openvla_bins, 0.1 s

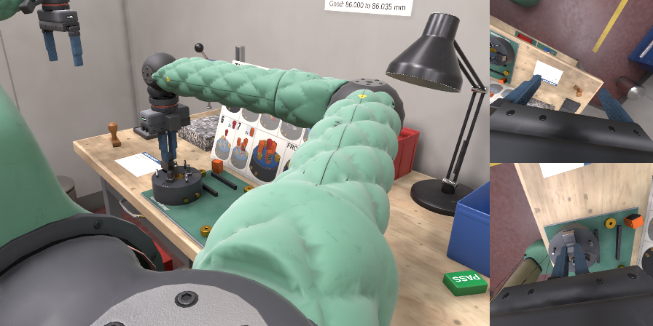R -190 -20 1018, 0 91 41, 76 -27 59, 11. L -472 -274 1067, 0 91 41, -79 -25 55, 110. Camera 508, 0 -91 -41

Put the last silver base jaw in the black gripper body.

128 129 128 128 129 128 1 128 128 128 128 128 128 255
